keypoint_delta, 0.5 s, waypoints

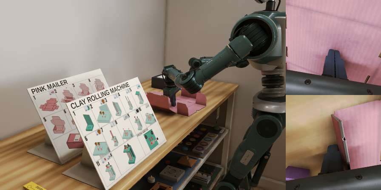R 318 557 1797, -1 100 1, -60 1 -80, 0. L 184 554 1621, 16 97 20, -58 26 -77, 0. Base. Camera 570, 0 30 96, 100 -2 0

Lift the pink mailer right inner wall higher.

R493472490499500501499500501 L500505499497502497503500504 B500500500
